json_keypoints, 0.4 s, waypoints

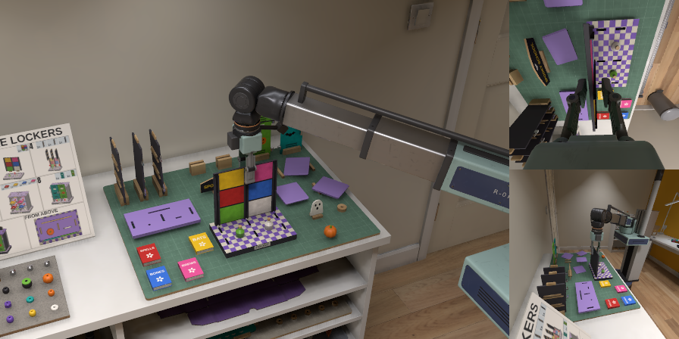R 606 546 169, 0 0 -100, -100 0 0, 26. Base. Camera -616 1060 1095, 75 -33 -57, -39 -92 1
{"arm": {"points": [605.5, 546.0, 288.5, 628.4, 545.6, 168.5, 582.7, 545.8, 168.5]}, "base": [0.0, 0.0, 0.000]}

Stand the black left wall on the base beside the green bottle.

{"arm": {"points": [605.6, 546.1, 364.3, 628.4, 545.5, 244.3, 582.7, 545.7, 244.3]}}
